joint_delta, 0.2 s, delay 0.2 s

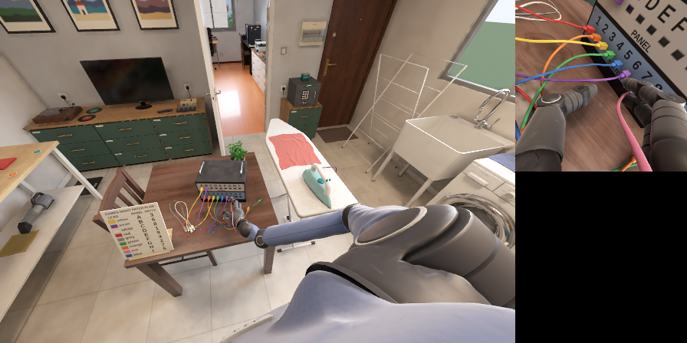R joints 21 43 -72 95 39 -34 108, 779 -244 794, 91 2 -41, 23 -86 46, 42, tips 0 -18 177, 15 46 178, -15 47 178. Torso joints 917. Base. Camera 125 -52 1738, 61 -39 -69, -54 -84 0

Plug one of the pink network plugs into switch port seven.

R503501505493487503509499t500500500i500500500m500500500 B500500500
